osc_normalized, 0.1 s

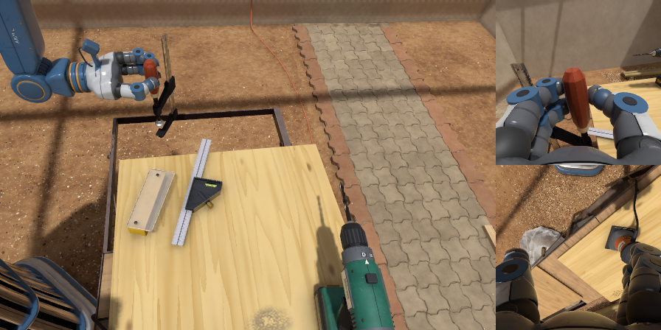R 530 20 1133, 0 0 -100, 0 100 0, 115, tips 0 -72 116, 15 70 117, -15 70 117. L 224 601 1066, 74 68 2, 68 -73 -7, 19, tips 0 20 115, 13 -22 117, -17 -19 117. Camera 675 252 1528, -28 51 -81, 81 58 8

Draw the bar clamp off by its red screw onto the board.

[0.000, 0.000, 0.000, 0.000, 0.000, 0.000, -1.00, 0.000, 0.000, 0.000, 0.000, 0.000, 0.000, 0.000, 0.000, 0.000, 0.004, 0.002, 0.000, 0.000, 0.000, 0.000, 0.93, 0.000, 0.000, 0.000, 0.000, 0.000, 0.000, 0.000, 0.000, 0.000]
